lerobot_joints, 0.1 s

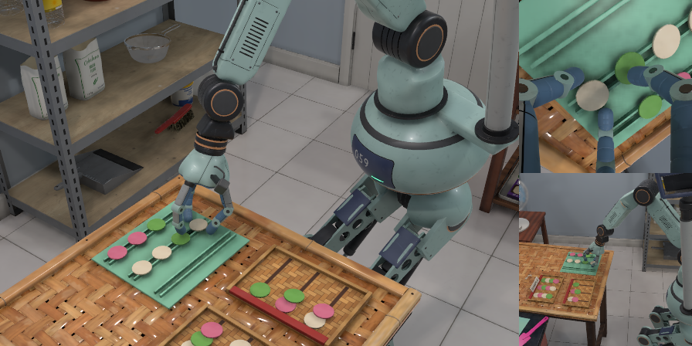R joints -3 27 109 23 14 22, 526 59 43, 34 12 -93, 73 -66 18, 50, tips 0 -32 146, 29 17 147, -29 17 146. Torso joints 172. Base. Camera 930 944 853, -43 -69 -58, -85 53 0
{"j1.pos": -3.4, "j2.pos": 27.1, "j3.pos": 109.1, "j4.pos": 23.4, "j5.pos": 13.6, "j6.pos": 21.6, "grip.pos": 35, "thumb_x.pos": 0.0, "thumb_y.pos": -32.4, "thumb_z.pos": 146.4, "index_x.pos": 28.9, "index_y.pos": 16.5, "index_z.pos": 147.0, "middle_x.pos": -29.0, "middle_y.pos": 17.3, "middle_z.pos": 146.3, "t1.pos": 172.2, "forward.pos": 0.0, "left.pos": 0.0, "turn_left.pos": 0.0}

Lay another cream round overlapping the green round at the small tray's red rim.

{"j1.pos": -3.4, "j2.pos": 27.3, "j3.pos": 109.1, "j4.pos": 23.4, "j5.pos": 13.3, "j6.pos": 21.6, "grip.pos": 32, "thumb_x.pos": 0.0, "thumb_y.pos": -28.4, "thumb_z.pos": 146.3, "index_x.pos": 23.9, "index_y.pos": 13.5, "index_z.pos": 146.0, "middle_x.pos": -26.0, "middle_y.pos": 14.3, "middle_z.pos": 146.2, "t1.pos": 172.1, "forward.pos": 0.0, "left.pos": 0.0, "turn_left.pos": 0.0}
